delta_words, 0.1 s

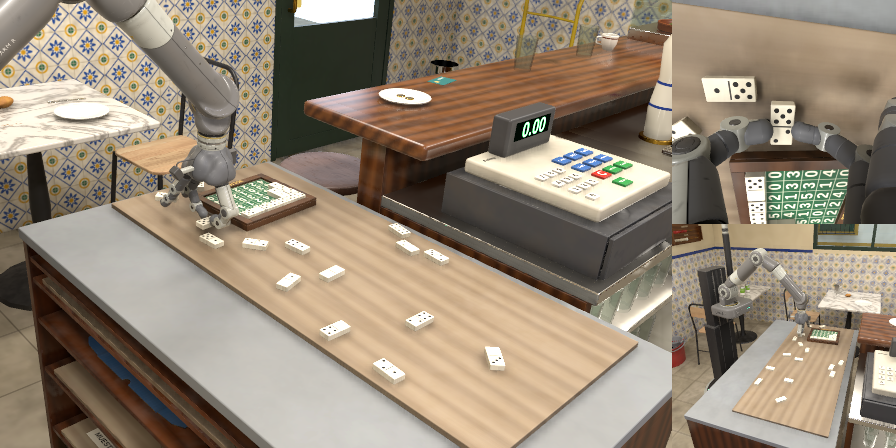R -230 702 1421, -5 100 5, -73 -7 68, 18, tips 0 -23 158, 30 114 166, 0 18 160, -30 118 162. Base. Camera 738, 3 44 90, 100 -7 0

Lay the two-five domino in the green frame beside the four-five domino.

R right 10 up 25 away 11 tipnear 1 cw 14 close 15t500502499i500500500m500496498r500492506 B500500500
